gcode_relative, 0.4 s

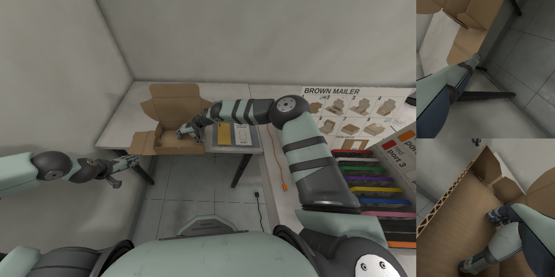R 540 63 763, 2 3 -100, 30 95 3, 81, tips 13 -10 103, 18 89 104, 3 89 105, -10 90 102. L 362 323 776, -19 12 -98, -95 22 21, 25, tips 47 -87 62, 23 -121 81, 4 -129 85, -15 -121 82. Base. Head -5 54. Camera 122 -5 1339, 58 -5 -81, -8 -100 0

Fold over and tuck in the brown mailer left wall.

T1 G91 G1 X0.1 Y0.1 Z-0.1 A0.0 B0.0 C0.0 S71.5
T2 G91 G1 X-3.8 Y1.2 Z-2.7 A0.3 B-1.2 C0.8 S23.9
T2 M100 (index) 0.6 0.4 0.4
